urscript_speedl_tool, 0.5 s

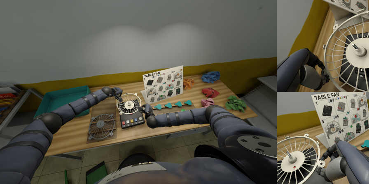R 19 667 370, -55 76 34, 51 -1 86, 7, tips 15 32 124, 16 63 125, 6 45 62, -10 43 56, -22 42 51. L -173 661 485, -15 98 9, -51 0 -86, 6, tips 18 -32 124, 15 -61 125, 7 -45 62, -10 -43 56, -22 -42 51. Camera 787, 0 77 64, 100 0 0

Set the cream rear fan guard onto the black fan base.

speedl(in_tool([0.007, 0.000, -0.009, 0.00, 0.00, 0.00]), a=5) # right
rq_move(196) # right
set_thumb([0.001, -0.046, 0.005]) # right
set_index([-0.002, 0.042, 0.005]) # right
set_middle([0.000, -0.001, 0.009]) # right
set_ring([0.001, -0.003, 0.006]) # right
set_little([-0.001, 0.000, 0.006]) # right
speedl(in_tool([-0.003, -0.001, -0.014, 0.00, 0.00, 0.00]), a=5) # left
rq_move(195) # left
set_thumb([-0.003, 0.045, 0.004]) # left
set_index([-0.002, -0.043, 0.004]) # left
set_middle([0.000, 0.002, 0.010]) # left
set_ring([0.001, 0.003, 0.008]) # left
set_little([-0.001, 0.003, 0.008]) # left
